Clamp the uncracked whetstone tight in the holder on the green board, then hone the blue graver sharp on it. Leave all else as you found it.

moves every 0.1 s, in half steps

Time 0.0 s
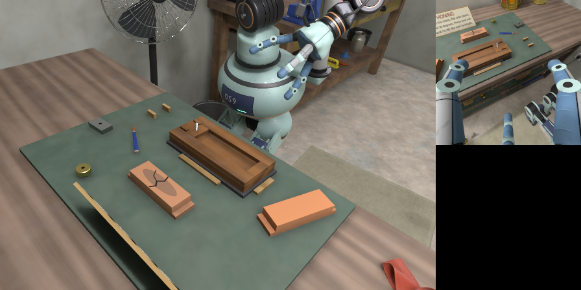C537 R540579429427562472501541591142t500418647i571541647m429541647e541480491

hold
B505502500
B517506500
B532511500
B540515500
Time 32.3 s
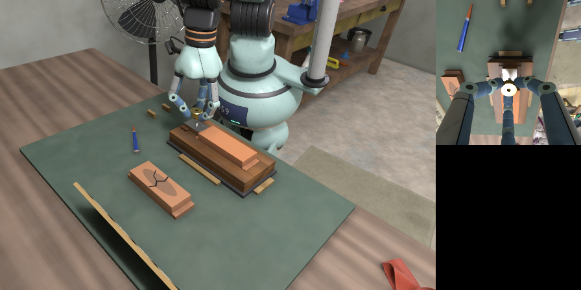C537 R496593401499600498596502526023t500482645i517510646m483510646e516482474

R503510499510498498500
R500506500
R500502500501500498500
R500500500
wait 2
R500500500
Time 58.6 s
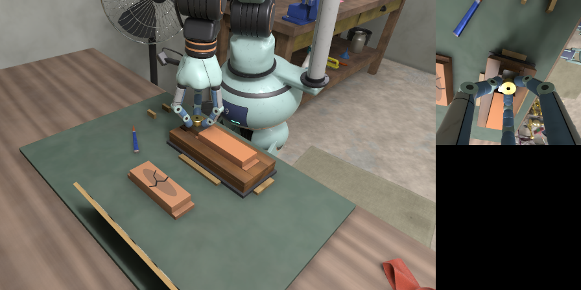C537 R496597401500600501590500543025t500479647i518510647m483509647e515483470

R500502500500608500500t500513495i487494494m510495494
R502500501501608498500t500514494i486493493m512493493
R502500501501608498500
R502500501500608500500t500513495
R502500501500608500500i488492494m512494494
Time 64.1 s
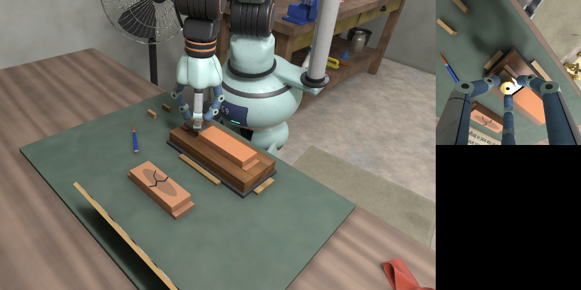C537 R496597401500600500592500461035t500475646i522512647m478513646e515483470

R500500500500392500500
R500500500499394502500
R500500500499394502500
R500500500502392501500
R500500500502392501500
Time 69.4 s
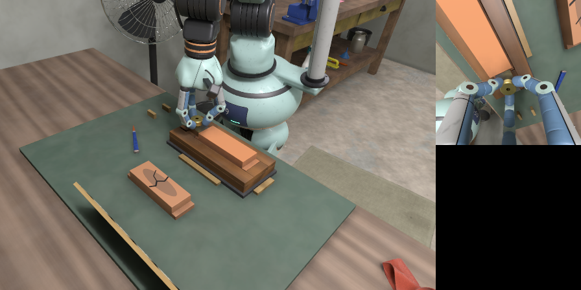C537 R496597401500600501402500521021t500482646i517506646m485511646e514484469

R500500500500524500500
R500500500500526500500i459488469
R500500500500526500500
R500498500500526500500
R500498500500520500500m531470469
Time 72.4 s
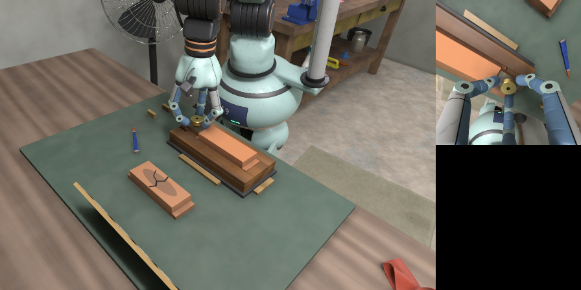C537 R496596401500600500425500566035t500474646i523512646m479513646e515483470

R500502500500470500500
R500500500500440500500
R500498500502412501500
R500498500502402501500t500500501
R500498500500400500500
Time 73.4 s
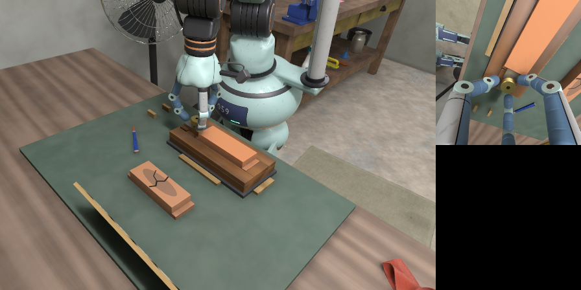C537 R496596401500600500435500424037t500473647i523513646m477513646e515483470

R500500500499400502500
R500502500501400503500
R500500500502400501500
R500500500500400500500
R500500500500398500500
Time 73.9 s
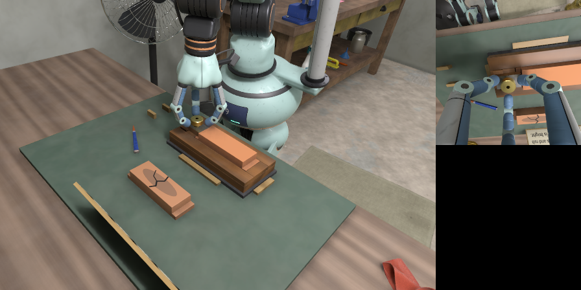C537 R496596401500600500524500403037t500473647i523513646m477513646e515483470

R500500500500398500500
R500498500500408500500
R500492500499446502500
R500484500
R502474501
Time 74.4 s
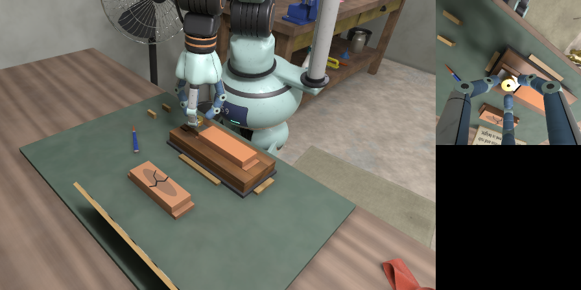C537 R496595401499600500577500436037t500473647i523513646m477513646e515483471

R500468500
R500472500
R500482500
R500492500
hold
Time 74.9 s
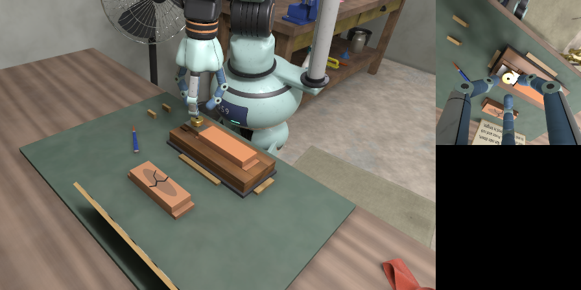C537 R496588401499600500576500435037t500473647i523513646m477513646e516481474

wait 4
R500502500
hold
hold
hold
Rt500496501i503502501m497502502
Rt500482505i515509505m484509505
Rt500462504i532519504m467519504
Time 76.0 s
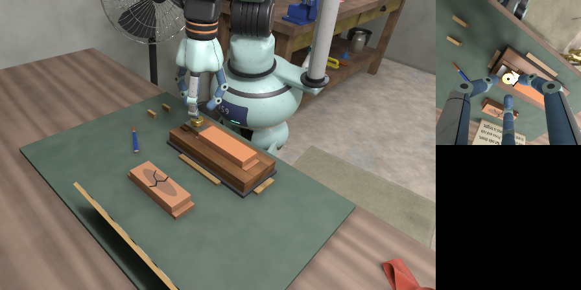C537 R496588401499600500576500435046t500469649i527515648m473515648e516481474

Rt500453500i541524500m458524500
Rt500462495i535520496m465520496
Rt500478495
hold
hold
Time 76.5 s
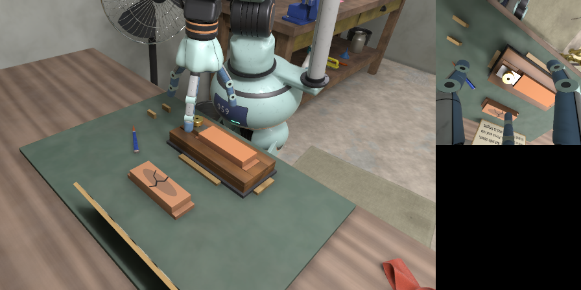C537 R496588401499600500576500435142t500418647i570540647m430540647e516481474

Ri501501499
Rt500501500i499500500m501500500
R500494500t500513500i490495500m510494500
R500486500t500512500
R499478502497496501500t500511499i491495499m509495499
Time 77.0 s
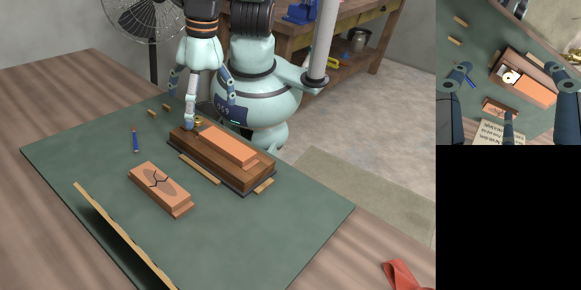C537 R496587401499600500576500435129t500428647i563537648m437536648e516481475

R499474502492492503500t500507499i492495499m508495499
R496480503486488507500t500506499i491495499m509495499
R493488501480484510500t500505500i490494500m510494500
R488496501476482513500t500506500i490494500m510494500
R483500503475480515500t500507500i489494500m511494500
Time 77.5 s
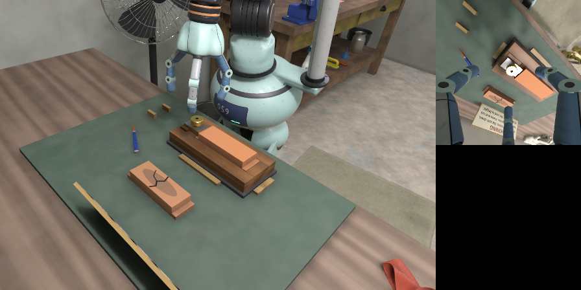C537 R494583401493599485584497446103t500437646i550529647m450529647e519478484

R477502502477478516500t500508500i490494500m510494500
R469502501478476518500t500508500i490494498m510494498
R461504499482476520500t500508500i490494494m510494494
R455506501488476521500t500508500i490494490m510494490
R449510501494474522500t500508500i489493488m511494488
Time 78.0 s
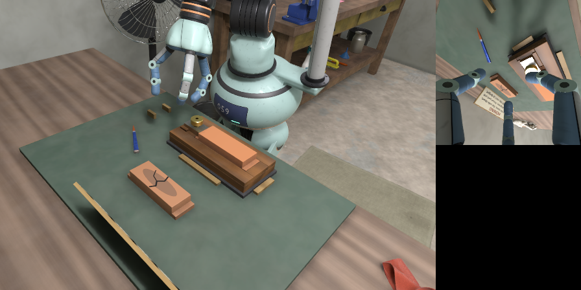C537 R485583401483592464594504466070t500449646i534520641m466519641e521477491

R445514499500472520500t500512495i490494491m510494491
R442518497508472515500t500512492i490494495m510494495
R443522495516472512500t500512489i491495498m508495498
R449526496521472507500t500512490i495497499m505497499
R455528497524474500500t500510494i497498500m503498500
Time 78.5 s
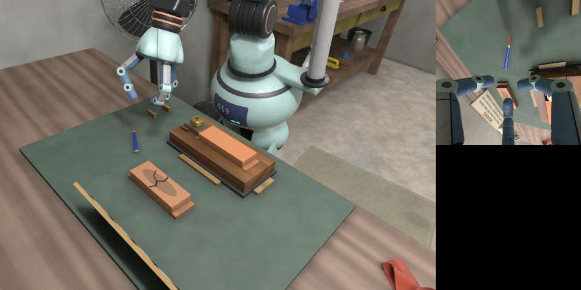C537 R470589400481593468598518494038t500467636i520512632m479512632e516479482

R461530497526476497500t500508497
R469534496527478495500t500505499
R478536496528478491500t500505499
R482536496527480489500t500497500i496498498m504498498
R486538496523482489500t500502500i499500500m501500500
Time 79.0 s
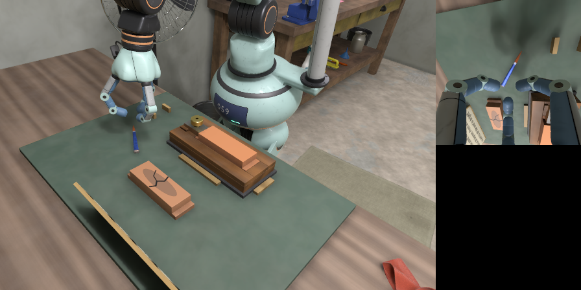C537 R462598400494599490598508519029t500476632i519511632m481511632e505487467

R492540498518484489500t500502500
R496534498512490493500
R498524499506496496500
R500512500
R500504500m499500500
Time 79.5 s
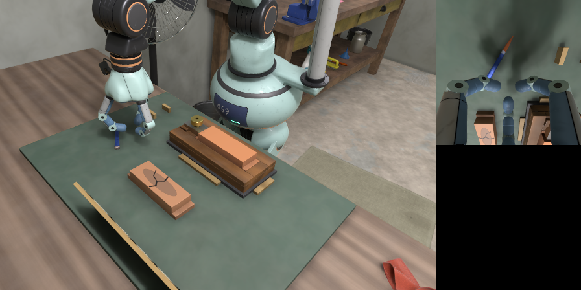C537 R461606400500600500596499527027t500478632i518511632m482511632e500493460

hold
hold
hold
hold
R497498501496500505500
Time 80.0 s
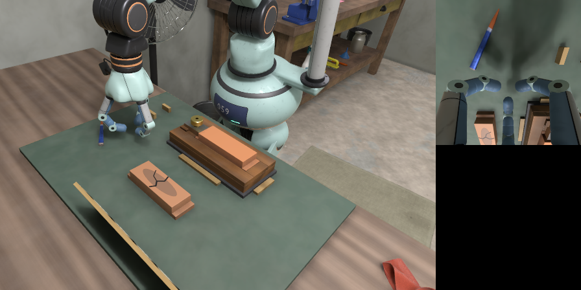C537 R461606400500600500596500527028t500478632i518511632m481511632e500493460

R494498504489500508500
R483496508483502512500
R465494513480502515500i501500500
R443496518486502511500
R430500518497504505500
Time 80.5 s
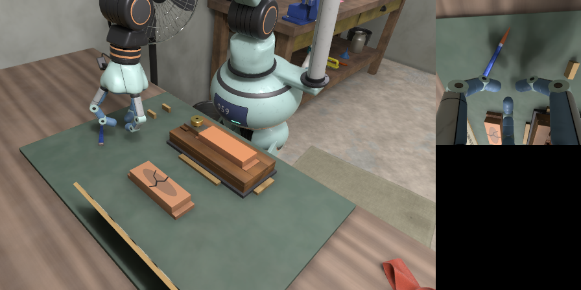C537 R455605402491599488596512526028t500478632i519511632m481511632e501489465

R436504514511504494500
R453504511520502485500
R472504507518502486500
R488504501511502490500
R497502501507500494500
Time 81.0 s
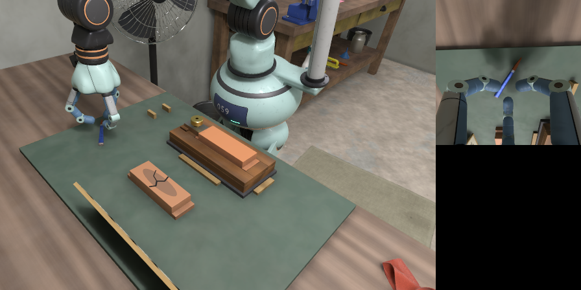C537 R443606405499600499597501524028t500478632i519511632m481511632e493496460

hold
R500498500500500500500
hold
hold
hold
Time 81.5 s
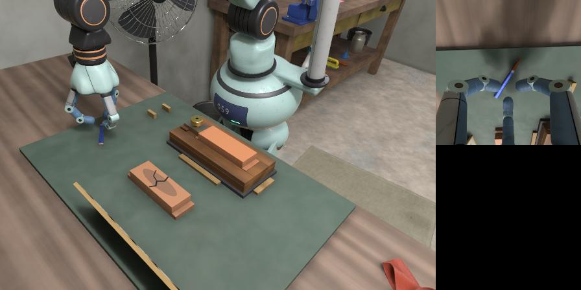C537 R443606405500600501597500524028t500478632i519511632m481511632e492497460

R500508500
R501516498
R501524498
R501530498
R502526501
